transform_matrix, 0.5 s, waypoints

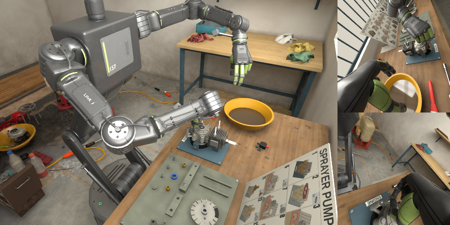R 408 36 911, -9 6 -99, -58 81 11, 0, tips 17 35 106, 19 55 108, 7 45 63, -10 43 56, -22 42 51. L 493 278 1029, 0 -1 -100, -49 87 -1, 77, tips 15 -1 124, 24 -92 125, 6 -93 125, -10 -41 66, -21 -39 60. Base. Camera 662 -599 1476, -40 69 -60, 87 49 -2
right matrix: -0.809 -0.581 -0.091 0.408 -0.587 0.807 0.065 0.036 0.035 0.106 -0.994 0.911; gripper: 0.000; thumb: 0.017 0.035 0.106; index: 0.019 0.055 0.108; middle: 0.007 0.045 0.063; ring: -0.010 0.043 0.056; little: -0.022 0.042 0.051
left matrix: -0.871 -0.490 0.004 0.493 -0.490 0.871 -0.011 0.278 0.002 -0.011 -1.000 1.029; gripper: 0.077; thumb: 0.015 -0.001 0.124; index: 0.024 -0.092 0.125; middle: 0.006 -0.093 0.125; ring: -0.010 -0.041 0.066; little: -0.021 -0.039 0.060
base: 0.000 0.000 0.000

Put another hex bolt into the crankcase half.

right matrix: -0.809 -0.581 -0.090 0.407 -0.587 0.807 0.065 0.037 0.035 0.105 -0.994 0.909; thumb: 0.018 0.040 0.104; index: 0.019 0.051 0.106; middle: 0.007 0.045 0.062; ring: -0.011 0.042 0.057; little: -0.021 0.041 0.052
left thumb: 0.015 -0.001 0.125; index: 0.024 -0.093 0.126; middle: 0.006 -0.093 0.126; ring: -0.010 -0.041 0.065; little: -0.021 -0.039 0.059
